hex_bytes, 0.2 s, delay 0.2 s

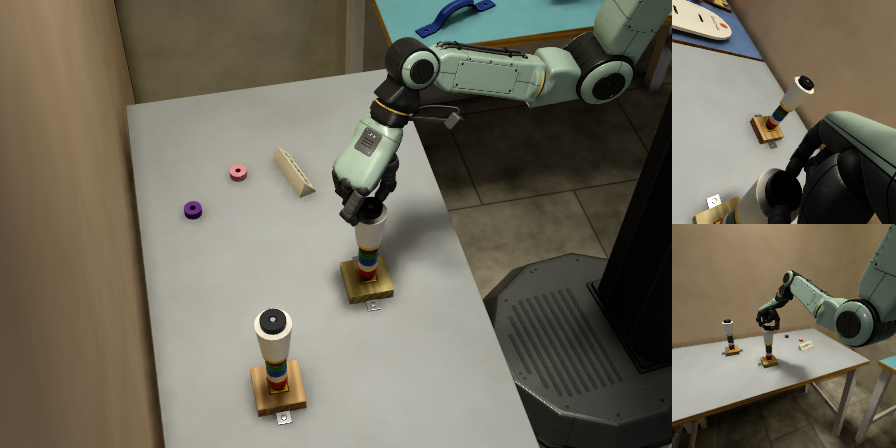R 64 1222 1049, 1 100 0, -65 0 -76, 20, tips 22 29 129, 23 83 130, 8 53 78, -14 49 71. Camera 2228, 1 77 64, 100 -1 0

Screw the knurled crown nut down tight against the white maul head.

7FF7F47FF80D817B1FF338008008008008008008008008008008187F9
